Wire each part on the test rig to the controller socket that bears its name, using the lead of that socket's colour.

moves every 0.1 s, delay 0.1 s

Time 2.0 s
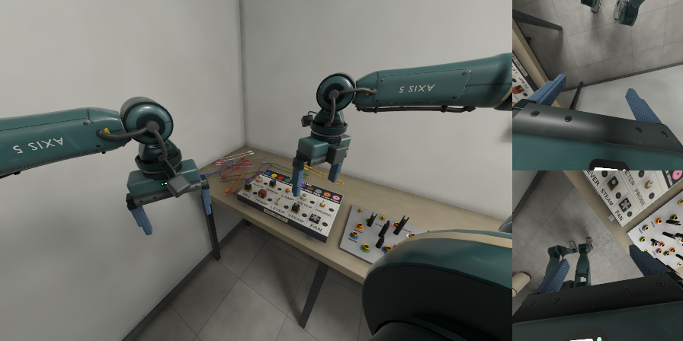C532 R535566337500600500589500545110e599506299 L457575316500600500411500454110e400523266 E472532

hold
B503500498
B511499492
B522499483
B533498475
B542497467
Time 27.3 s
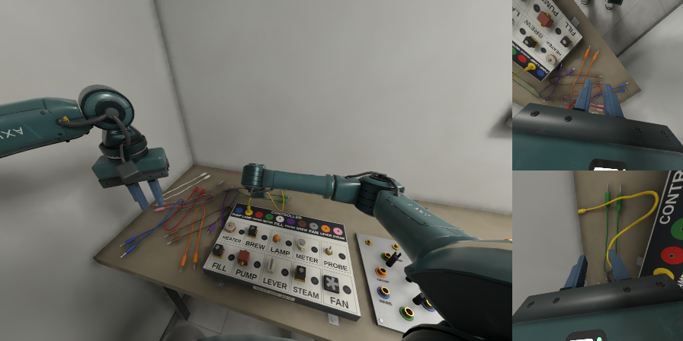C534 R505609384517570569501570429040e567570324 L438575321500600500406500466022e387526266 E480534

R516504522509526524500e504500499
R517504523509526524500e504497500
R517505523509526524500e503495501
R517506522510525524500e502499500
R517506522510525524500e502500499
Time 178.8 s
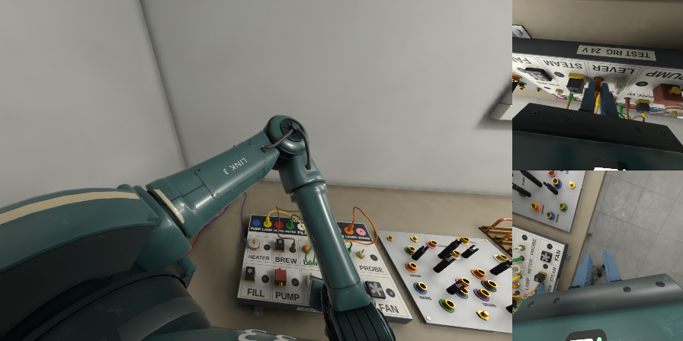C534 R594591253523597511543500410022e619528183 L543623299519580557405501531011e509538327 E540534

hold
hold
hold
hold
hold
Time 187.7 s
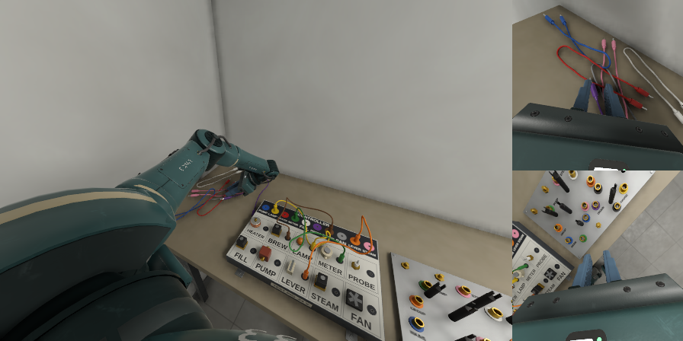C534 R594592253523597511543500410022e619528183 L466628391419559505506500600025e465552346 E540534

L499515500500499499500e502514498
L500509500e499511499
L500505500500500500500
hold
hold
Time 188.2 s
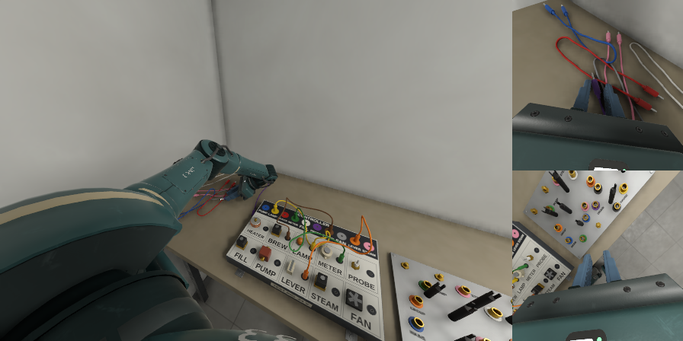C534 R594592253523597511543500410022e619528183 L466633391419559503503499600025e466558346 E540534

L500502500499500500475
hold
hold
hold
L499501499
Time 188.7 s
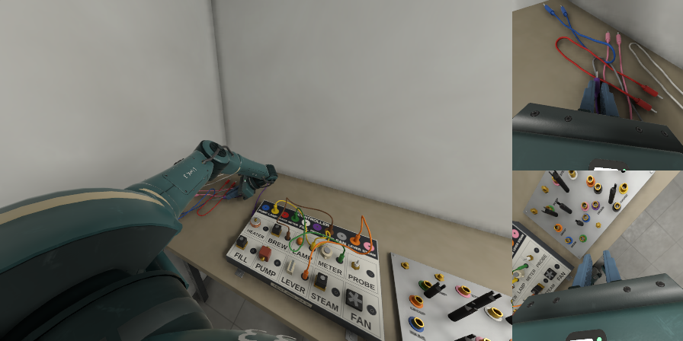C534 R594592253523597511543500410022e619528183 L466633391419558503503499600011e467559345 E540534

L499494499
L500486499
L500480499
L500481499
L499488500
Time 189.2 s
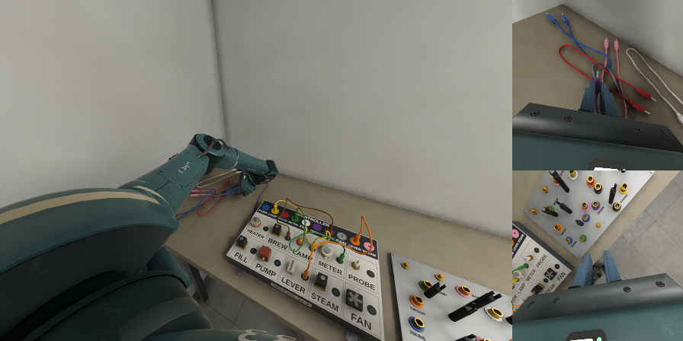C534 R594592253523597511543500410022e619528183 L466627391419559503504500600011e464555346 E540534

L500496500500500500500
hold
hold
L503491503500504500500
L506480505501509500500
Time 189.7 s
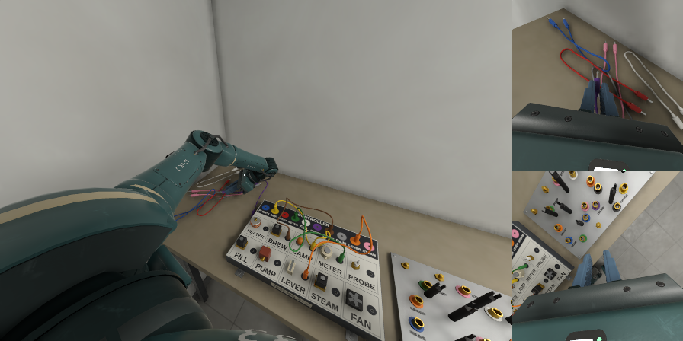C534 R594592253523597511543500410022e619528183 L466625391419559503503500600011e463552347 E540534

L511465508501515500500
L516453511501521501500
L518446513501524501500
L519445513501524502500e485464496
L520444513501525502500e486464494
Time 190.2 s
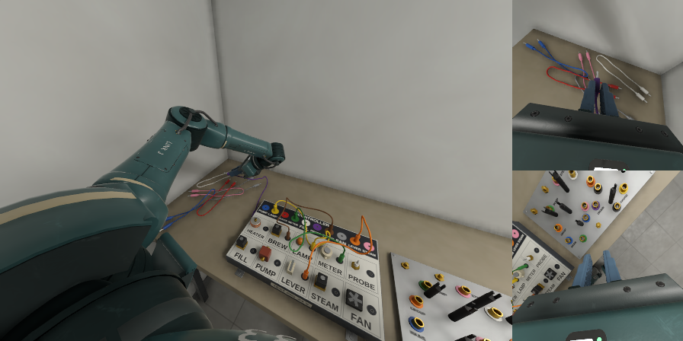C534 R594592253523597511543500410022e619528183 L473604396424558529535498594011e456538347 E540534

L520444513502525501500
L520444513502525501500
L521444513501525501500
L522444512501525501500
L522444512502525501500e479487492
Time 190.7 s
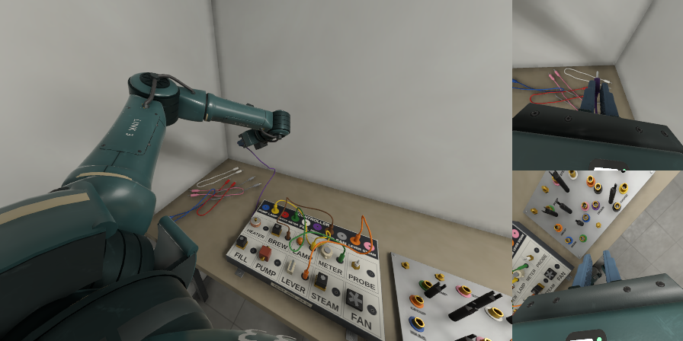C534 R594591253523597511543500410022e619528183 L485570403448555565577498564011e446521343 E540534

L522444511502525501500
L522445511501525501500
L523444511501525501500
L523444510502525501500
L523444509502526501500
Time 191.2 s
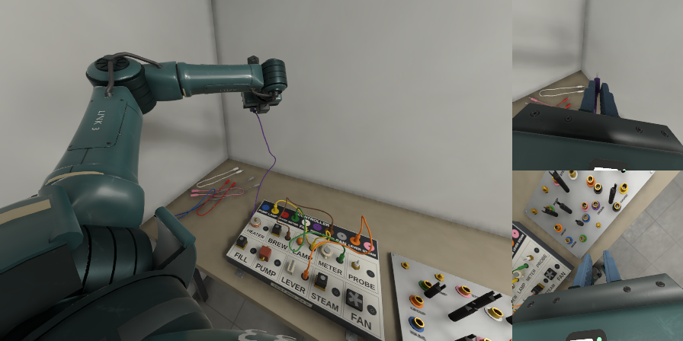C534 R594591253523597511543500410022e619528183 L497539409483553583598498521011e436515338 E540534

L523444509501526501500e494488492
L522446508501525501500
L521449507502523501500
L517461505502518501500
L511475504501512500500
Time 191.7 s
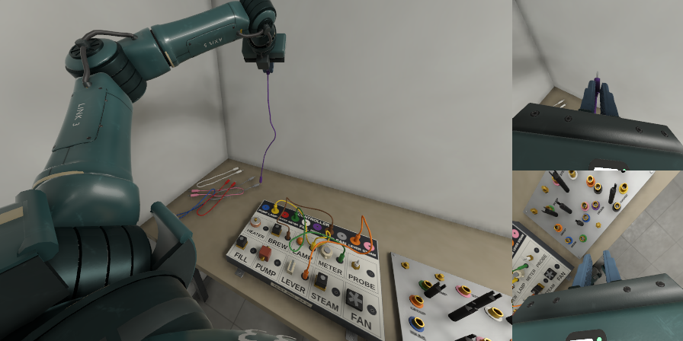C534 R594591253523597511543500410022e619528183 L509510413521550584597499476011e435509335 E540534

L505488502
hold
hold
hold
hold
